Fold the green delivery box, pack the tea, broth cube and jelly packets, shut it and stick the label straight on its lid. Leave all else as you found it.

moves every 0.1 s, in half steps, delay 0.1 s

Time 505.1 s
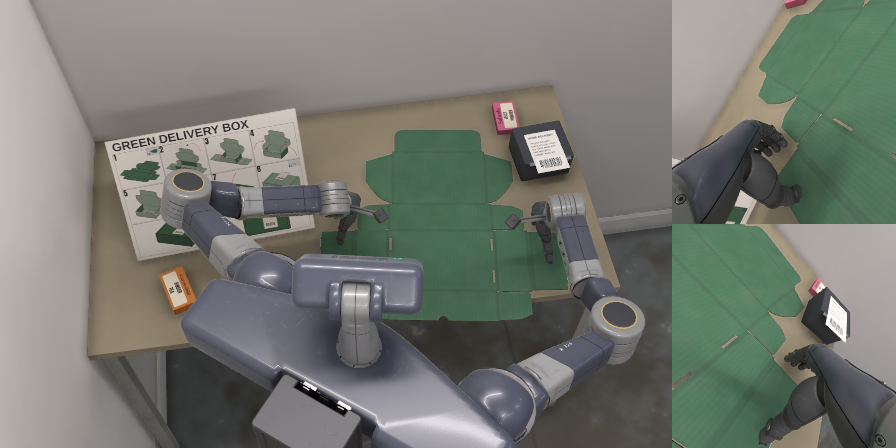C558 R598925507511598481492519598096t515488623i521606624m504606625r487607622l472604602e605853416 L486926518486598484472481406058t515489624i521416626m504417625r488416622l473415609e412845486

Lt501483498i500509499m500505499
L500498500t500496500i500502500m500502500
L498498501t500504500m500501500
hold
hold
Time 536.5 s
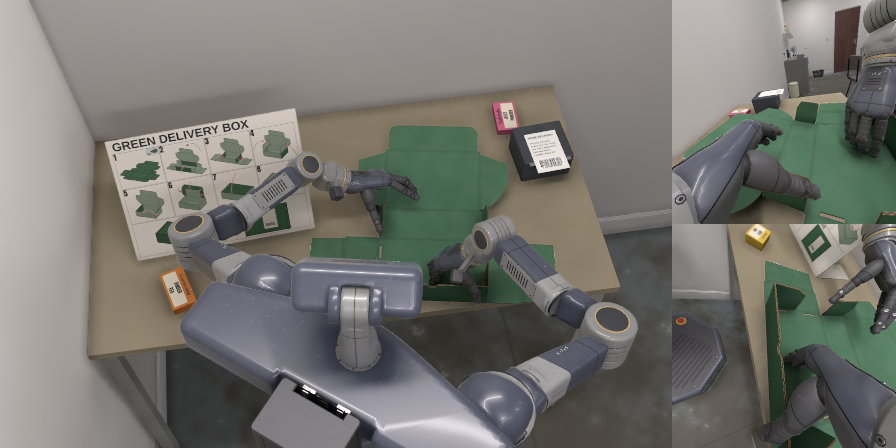C558 R547927478517595475423529557096t516491623i521606624m504606625r488607621l472603603e603858416 L513918524544584468416526453082t563476620i523378616m504379623r487385619l471396602e413871478

Lt485437463i503485485m500480487r497481486l491485487
Lt478467481m500490491r498490491
Lt489490494m500495495r499494494
Rt498501500m496521495 Lt493496498i500496496l499497496
Li498508508m500512511r502512510l503506506
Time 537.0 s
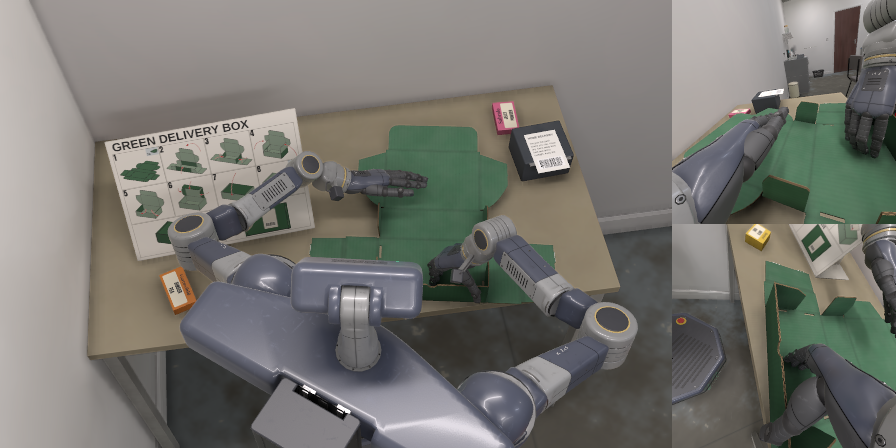C558 R547927478517595475423529557096t516491623i521606624m504606625r488607621l472603603e603858416 L513918524544584468416526453029t560399576i526360602m504348603r483356599l461380588e413871478

Li497513511m499516514r503515514l504505506
Li497515512m499517513r503516513l503504505
Li498517511m499518511r501517511l499514510
Li500517509m499519510r498518510l494515510
Li500518508m499519508r498519508l495515509
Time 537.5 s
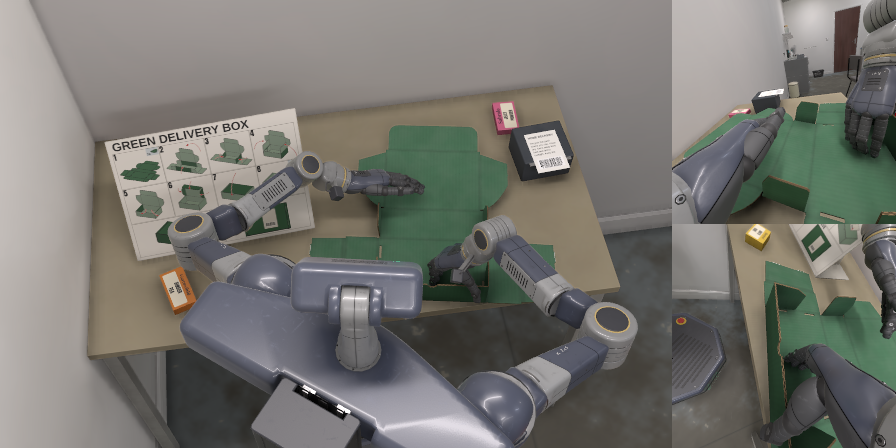C558 R547927478517595475423529557096t515492623i521606624m504606625r488607621l472603603e603858416 L513918524544584468416526453006t556397575i523380617m503372622r486379617l463392600e413871478

Li500519506m500520506r500519506l499516507
Li499519505m500520505r501519505l502513505
Li499519503m500520503r502520503l502509503
Li499519501m500520501r502520501
Li499519500m501520500r502516500
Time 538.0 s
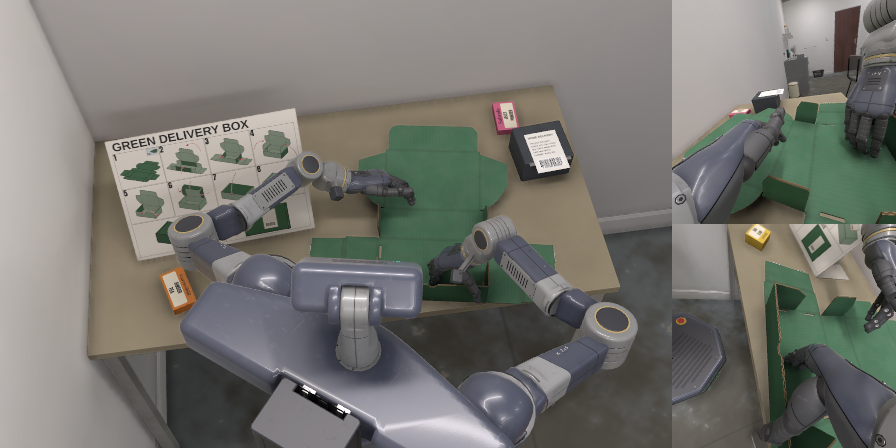C558 R547927478517595475423529557096t515492623i521606624m504606625r488607621l472603603e603858416 L513918524544584468416526453000t556397575i522408626m503402631r485408626l462416610e413871478

Rm496520496 Li499516499m501519498r501512498l499496499
Li499512499m501514497r501509498
Lm500509497r500507497
Li500503500m500506496r500506497l499497499
L500504503m500504497
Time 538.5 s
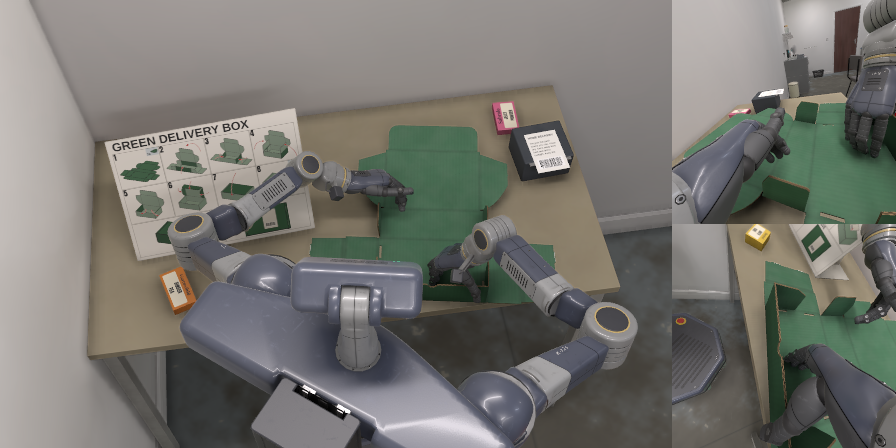C558 R547927478517595475423529557096t515492623i521606624m504606625r488607621l472603603e603858416 L513918524544584468416526453000t556397575i521432625m504428628r487429624l463417611e413871478

L499506506l499499499
Rm496521495
Ll500503500
L500500500l502506501
Ll502507501
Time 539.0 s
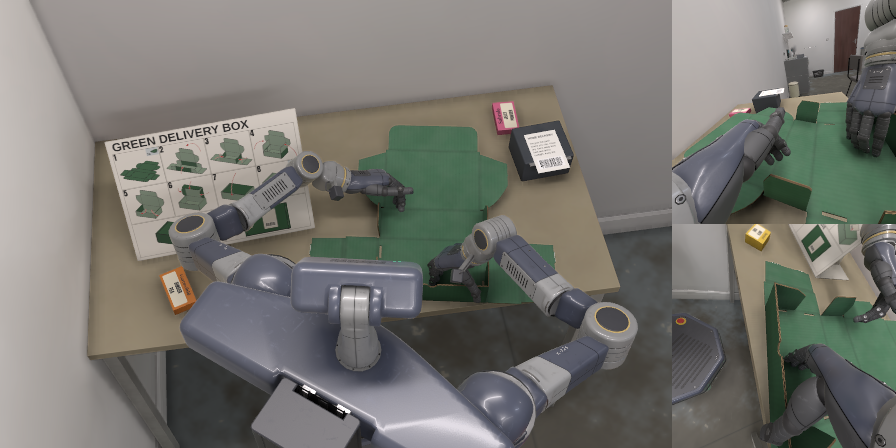C558 R547927478517595475423529557096t515492623i521606624m504606625r488607621l472603603e603858416 L513919525544584468416526453000t556397575i521433625m504432625r487432622l462416610e413871478

Ll502506500
Ll501504500
L497524487l501504499
L496560465503498500500l501505499
L496562455509500498500l501505499e488536461
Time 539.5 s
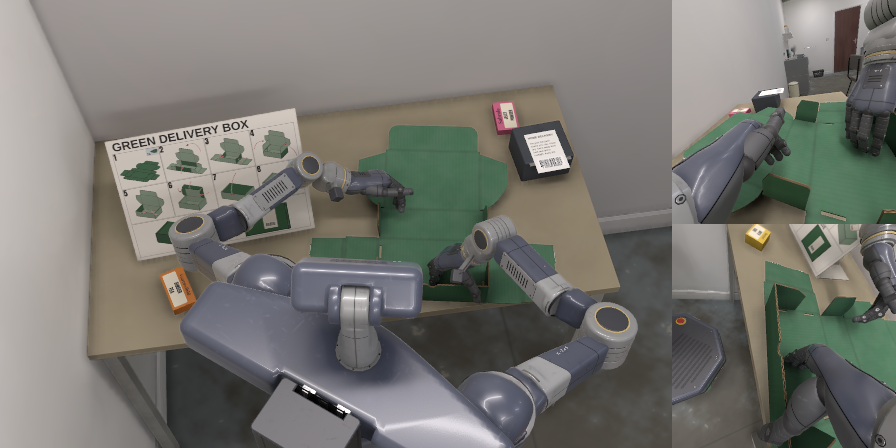C558 R547927478517595475423529557096t515492623i521606624m504606625r488607621l472603603e603858416 L513921523544584468416526453000t556397575i521433625m504432625r487432622l465425611e413872477

L498534458515504496500l501504499
L499512463522508496500
L500504460529510495500
L499510456528512494500
L499514456521512494500
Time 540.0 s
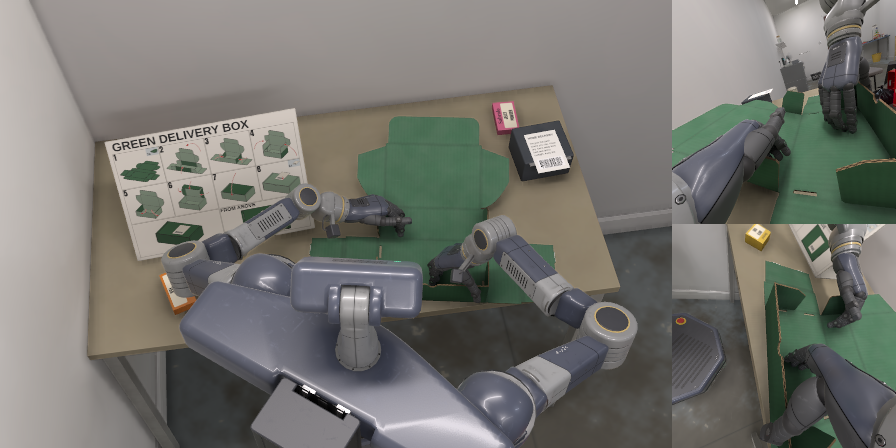C558 R547927478517595475423529557096t515492623i521606624m504606625r488607621l472603603e603857416 L512928513546587482415537462000t556397575i521433625m504432625r487432622l466431609e409880466

L501518459512512496500
Rm496521495 L501522462505510496500l499501500e496516475
L499520466500508497500l499502500e495510481
Rt499500500 L498518471497508500500l500503500e499512483
L499518473496508498500e503514485
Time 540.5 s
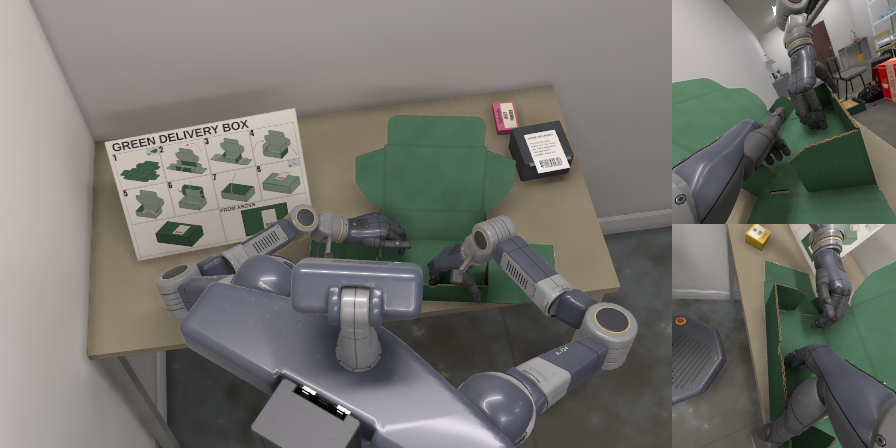C558 R547927478517595475423529557096t515492623i521606624m504606625r488607621l472603603e603858416 L512930502548587489414545477000t556397575i521433625m504432625r487432622l465432609e406885457

L501518474495508496500l501502500
L500518477495508496500l502500500
L500520477493508498500l502498500
L501522479493508498500l501496500
L503524480494508499500l499496500
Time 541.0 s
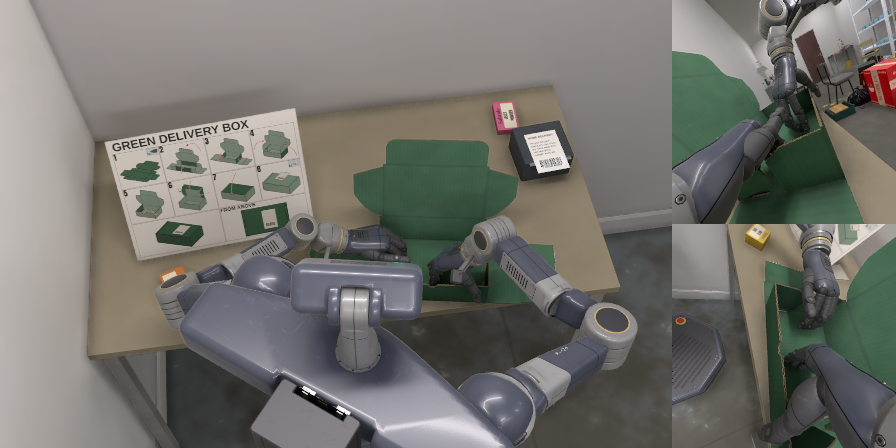C558 R547927478517595475423529557096t515492623i521606624m504606625r488607621l472603603e603858416 L513932495549586487413546483000t556397575i521433625m504432625r487432622l467433609e406887454

L501526482494506499500l498497500
Rm497521495 L503528480493506498500l497499501
Rt501498501 L502528483494506499500l497502501
Rt501496501 Ll499506500
Lt502501501l501508499
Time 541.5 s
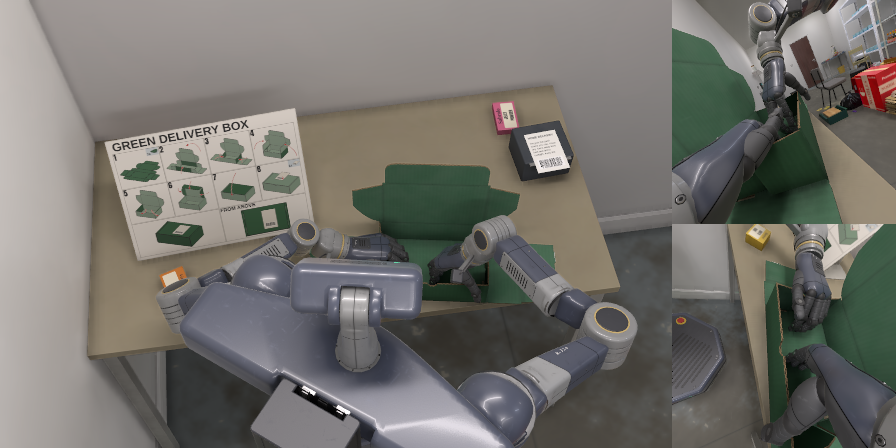C558 R547927478517595475423529557096t514490623i521606624m504606625r488607621l472603603e603858417 L513933491548586483412547487000t553396575i521433625m504432625r487432622l464430610e406888453

Ll503506498
Ll504503498
R502494496502514493500
R504450492516532495500
R506412491523544500500m500497501e541448458
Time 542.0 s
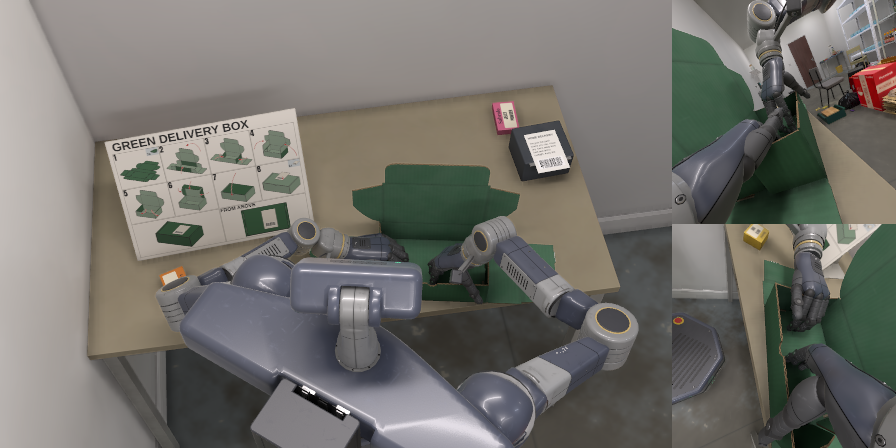C558 R547926478517596477426528561096t515488623i521606624m502620623r488607621l472603603e605857415 L513933491548586483412546487000t554396575i521433625m504432625r487432622l468437607e406888453

R511398489522550506500m503485504e542446450
R518412497526548511500m503483504e534466449
R521434514534544514500m502489502
R524450525539540515500
R525454529544538514500
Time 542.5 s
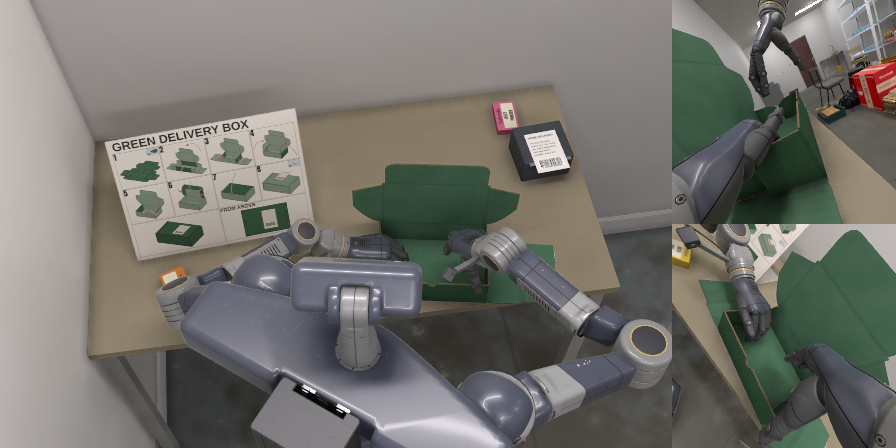C558 R551902480503600502462499593096t515488623i521606624m504608625r488607621l472603603e616849398 L513934491548586483412546487000t554396575i521433625m504432625r487432622l468437607e406888453

R522456531544536514500
R521458537541534514500
R519466558530526510500
R513476586515514503500e480512546
R507492595506504501500e477490563
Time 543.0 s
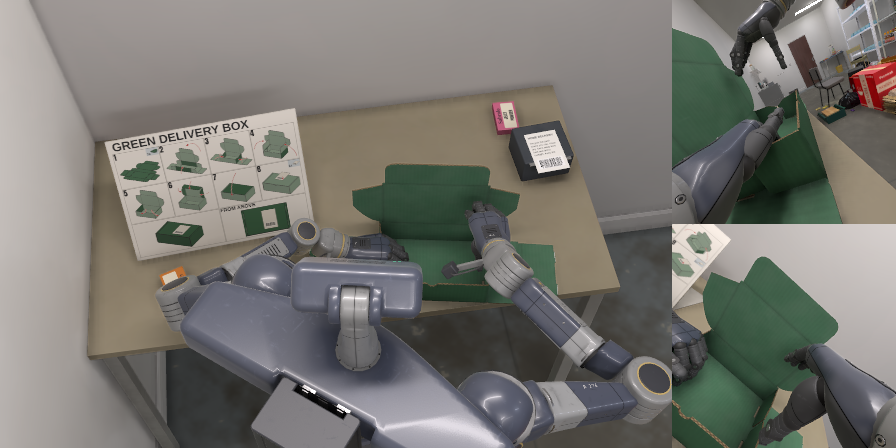C558 R556891494497593536492464593096t515488623i521606624m504607625r488607621l472603603e614861396 L513934491548586483412546487000t554396575i521433625m504432625r487432622l468437607e406888453

R506504586e477488558
R503504540
R501496482
R509498436499498498500r499503499
R525508411494496499500e533496422
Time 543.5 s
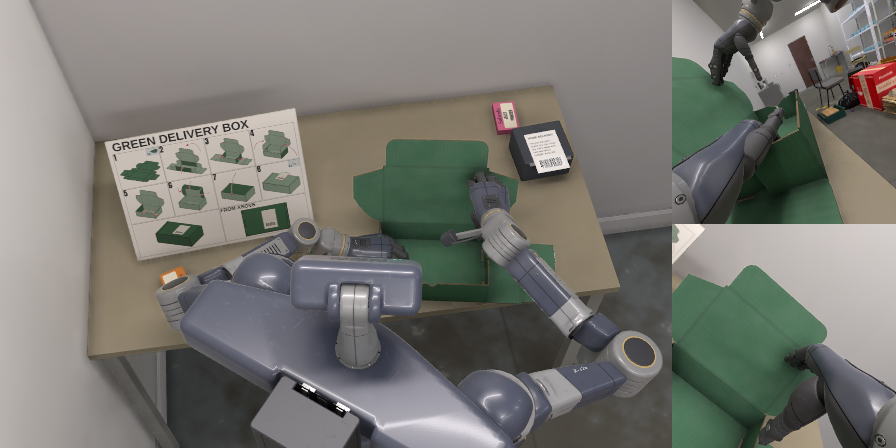C558 R557890505497593537493463593096t515488623i521606624m504606626r488605622l472603603e612860402 L513934491548586483412546487000t554396575i521433625m504432625r487432622l468437607e406888453

R543520402489492499500r499502500e537482404
R558530405485488497500e534466396
R568538408483486498500r501499500e527450394
R569540409483486498500
R568538408482488496500
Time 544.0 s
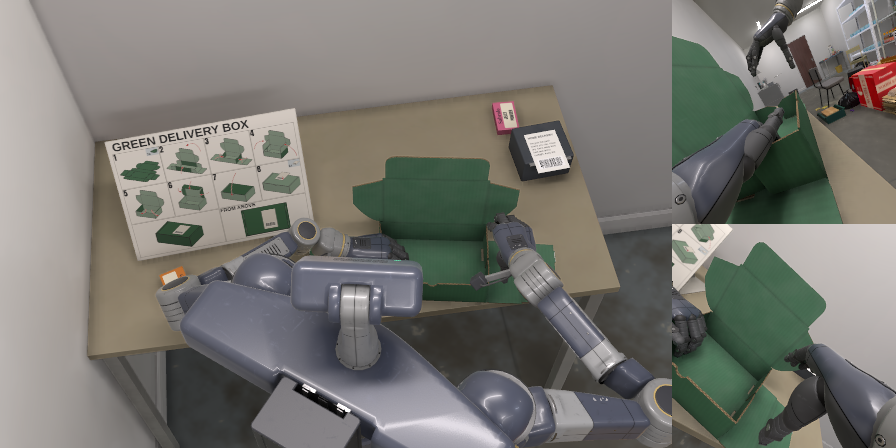C558 R569896480497596528484472595096t515488623i521606624m504606625r487608621l472603603e620854376 L513934491548586483412546487000t554396575i521433625m504432625r487432622l468437607e406888453

R569536409482488496500
R569538412483486498500
R567540413483486498500
R563550421483490498500
R557566433485494497500
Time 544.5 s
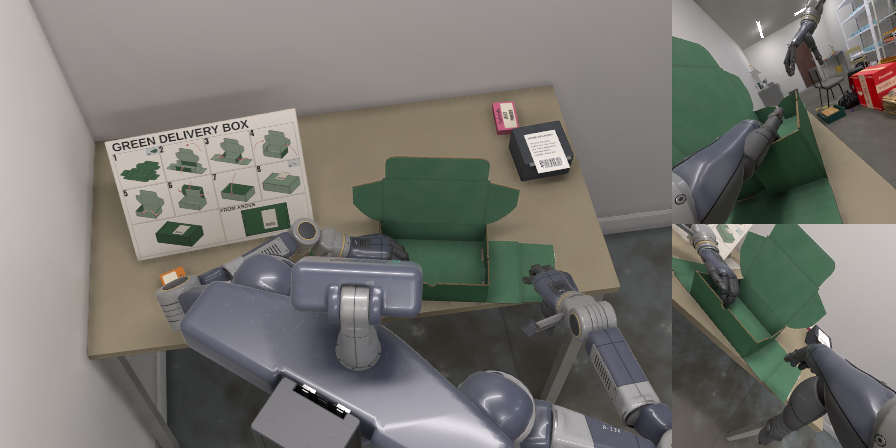C558 R590908452497599511471489595096t515488623i521606624m504606625r488607621l472603603e618843348 L513934491548586483412546487000t554396575i521433625m504432625r487432622l468437607e406888453

R553582444486496495500e485536471
R551592451486498495500e488536481
R537570466490498497500e493526490
R516530485e498508497
R502504499499500498500e501498502
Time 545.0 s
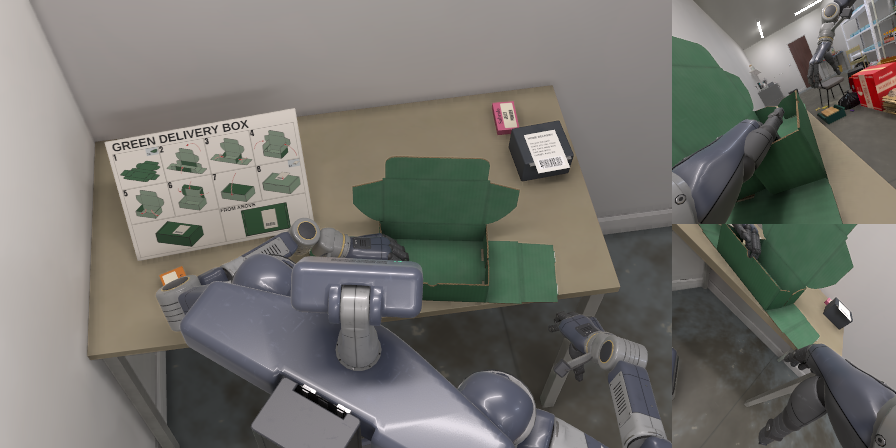C558 R602928439499600500469499595096t515488623i521606624m504606625r488607621l472603603e615851342 L513934491548586483412546487000t554396575i521433625m504432625r487432622l468437607e406888453

R498498501e501498502
hold
hold
hold
Rt507504501i501503499m500501500
Rt535524501i501509496m500509498r499504499
